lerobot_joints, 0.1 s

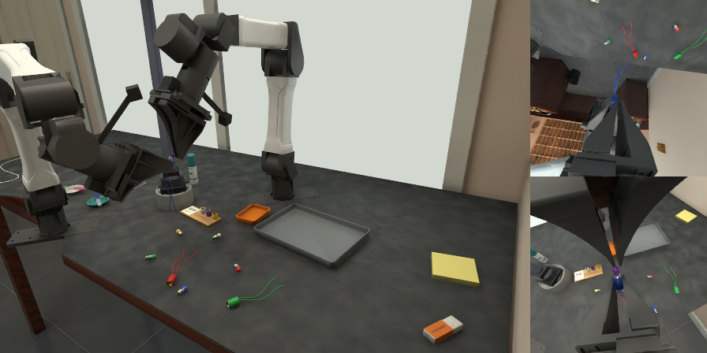R joints 29 9 96 66 38 96, 283 5 218, -29 74 -61, 90 42 8, 13. L joints 50 -8 93 57 86 -4, 270 36 231, 34 -52 -78, 83 56 -1, 6. Camera 947 42 444, -90 21 -38, 25 97 -5
{"right_j1.pos": 28.7, "right_j2.pos": 9.1, "right_j3.pos": 95.7, "right_j4.pos": 65.8, "right_j5.pos": 38.4, "right_j6.pos": 96.1, "right_grip.pos": 17, "left_j1.pos": 50.2, "left_j2.pos": -8.2, "left_j3.pos": 92.6, "left_j4.pos": 57.3, "left_j5.pos": 86.2, "left_j6.pos": -3.9, "left_grip.pos": 8}

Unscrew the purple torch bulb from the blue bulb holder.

{"right_j1.pos": 28.6, "right_j2.pos": 9.1, "right_j3.pos": 95.7, "right_j4.pos": 65.3, "right_j5.pos": 38.0, "right_j6.pos": 96.2, "right_grip.pos": 4, "left_j1.pos": 46.0, "left_j2.pos": -8.2, "left_j3.pos": 92.7, "left_j4.pos": 57.9, "left_j5.pos": 82.8, "left_j6.pos": 18.3, "left_grip.pos": 8}
